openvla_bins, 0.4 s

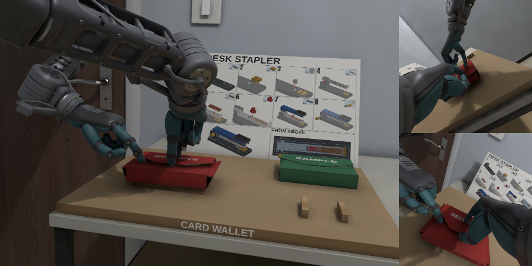R -47 43 762, -19 93 33, 21 -29 94, 16, tips 15 25 124, 15 70 125, 6 44 75, -10 41 66. L -167 65 798, 31 94 11, -93 28 25, 0, tips 32 -78 95, 29 -109 121, 5 -40 63, -10 -38 59. Base. Camera 276, 4 -98 -21

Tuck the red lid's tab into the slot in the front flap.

129 127 132 130 128 129 43 128 128 129 127 128 129 128 128 128 128 128 128 128 128 128 128 128 128 0 128 128 128 128 127 128 128 128 128 128 128 128 128 128 128
